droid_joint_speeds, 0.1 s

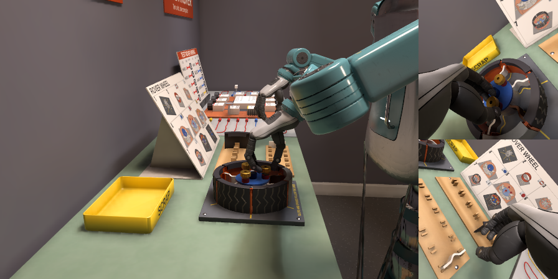R joints -12 47 19 125 57 -72 -5, 381 -374 108, 0 0 -100, 94 34 0, 24, tips 15 27 124, 24 66 125, 6 66 125. L joints 69 21 -95 118 26 -103 109, 403 50 81, 0 0 -100, -97 -24 0, 20, tips 15 -28 124, 24 -63 125, 7 -64 125. Torso joints 340. Base. Camera 421 888 387, 13 -95 -27, -99 -13 -2

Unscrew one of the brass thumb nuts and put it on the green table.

[0.00, 0.00, 0.01, -0.02, 0.02, 0.00, -0.01, 0.75, 0.000, 0.000, 0.000, 0.000, 0.000, 0.000, 0.000, 0.000, 0.000, 0.34, 0.69, -0.26, 0.24, 0.05, 1.73, -1.70, 0.74, 0.000, 0.015, 0.001, 0.001, -0.009, 0.000, 0.000, -0.011, 0.000, -0.003, 0.000, 0.000, 0.00]
